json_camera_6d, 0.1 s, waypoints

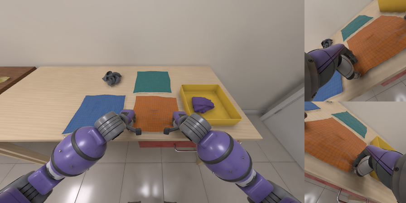R 116 129 524, -1 66 75, 5 -75 66, 0, tips 17 43 122, 21 57 125, 4 56 124, -13 53 122. L -105 120 525, 0 64 77, -5 77 -64, 34, tips 15 -22 124, 21 -71 125, 4 -71 125, -12 -72 122. Base. Head 0 48. Camera 1290, 0 -67 -74
{"right": {"position": [0.116, 0.129, 0.524], "rotation": [-0.999, -0.042, 0.023, 0.047, -0.750, 0.659], "gripper": 0.000, "thumb": [0.017, 0.043, 0.122], "index": [0.021, 0.057, 0.125], "middle": [0.004, 0.056, 0.124], "ring": [-0.013, 0.053, 0.122]}, "left": {"position": [-0.105, 0.120, 0.525], "rotation": [0.999, 0.037, -0.036, -0.051, 0.767, -0.640], "gripper": 0.034, "thumb": [0.015, -0.022, 0.124], "index": [0.021, -0.071, 0.125], "middle": [0.004, -0.071, 0.125], "ring": [-0.012, -0.072, 0.122]}, "base": [0.000, 0.000, 0.000], "head": [0.002, 0.837]}

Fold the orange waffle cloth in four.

{"right": {"position": [0.117, 0.130, 0.525], "rotation": [-0.999, -0.040, 0.027, 0.049, -0.746, 0.665], "gripper": 0.000, "thumb": [0.016, 0.050, 0.119], "index": [0.021, 0.051, 0.123], "middle": [0.004, 0.055, 0.124], "ring": [-0.013, 0.053, 0.122]}, "left": {"position": [-0.105, 0.122, 0.527], "rotation": [0.999, 0.037, -0.036, -0.052, 0.767, -0.640], "gripper": 0.034, "thumb": [0.015, -0.022, 0.124], "index": [0.021, -0.071, 0.125], "middle": [0.004, -0.071, 0.125], "ring": [-0.012, -0.072, 0.122]}, "base": [0.000, 0.000, 0.000], "head": [0.004, 0.834]}
